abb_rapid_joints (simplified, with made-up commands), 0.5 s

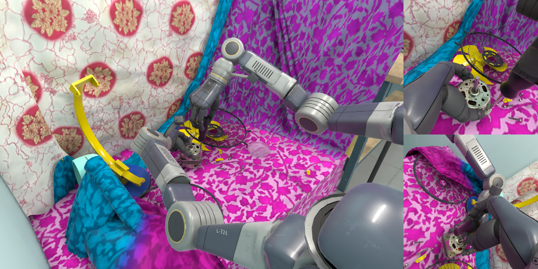R joints 4 74 -25 42 66 -97 -72, 618 -36 187, 9 8 -99, -10 99 7, 20, tips 15 30 124, 24 64 125, 6 65 125, -10 43 56, -22 42 51. L joints 3 63 -33 28 77 -60 -14, 675 -16 60, -28 -58 -76, -90 43 0, 68, tips 15 -6 125, 24 -88 126, 7 -89 125, -11 -43 56, -22 -42 51. Torso joints 478. Camera 73 441 675, 61 -52 -59, -66 -75 -2
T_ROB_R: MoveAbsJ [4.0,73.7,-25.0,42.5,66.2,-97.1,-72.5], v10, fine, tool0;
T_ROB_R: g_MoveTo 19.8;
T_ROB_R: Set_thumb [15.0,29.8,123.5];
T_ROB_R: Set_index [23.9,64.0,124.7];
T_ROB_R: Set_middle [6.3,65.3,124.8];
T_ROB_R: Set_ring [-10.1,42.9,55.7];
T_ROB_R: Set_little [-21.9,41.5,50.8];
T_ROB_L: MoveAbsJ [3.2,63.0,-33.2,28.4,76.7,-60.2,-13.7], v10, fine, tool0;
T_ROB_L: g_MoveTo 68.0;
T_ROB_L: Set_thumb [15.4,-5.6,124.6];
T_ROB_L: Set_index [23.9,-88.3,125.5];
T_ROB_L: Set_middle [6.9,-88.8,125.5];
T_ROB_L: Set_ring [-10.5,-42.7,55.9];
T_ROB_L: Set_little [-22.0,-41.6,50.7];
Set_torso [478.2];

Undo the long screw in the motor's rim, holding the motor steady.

T_ROB_R: MoveAbsJ [3.8,74.1,-24.7,41.2,67.0,-98.1,-76.1], v20, fine, tool0;
T_ROB_R: g_MoveTo 5.1;
T_ROB_R: Set_thumb [15.0,37.9,121.5];
T_ROB_R: Set_index [23.4,60.5,123.7];
T_ROB_R: Set_middle [6.3,60.8,123.4];
T_ROB_R: Set_ring [-10.2,43.1,55.4];
T_ROB_R: Set_little [-21.5,41.5,50.9];
T_ROB_L: MoveAbsJ [3.2,63.0,-33.2,28.5,76.7,-60.3,-13.6], v10, fine, tool0;
T_ROB_L: g_MoveTo 53.3;
T_ROB_L: Set_thumb [18.8,-48.7,115.6];
T_ROB_L: Set_index [22.2,-67.4,123.7];
T_ROB_L: Set_middle [6.3,-65.0,119.7];
T_ROB_L: Set_ring [-10.8,-42.9,55.8];
T_ROB_L: Set_little [-21.2,-40.8,51.4];
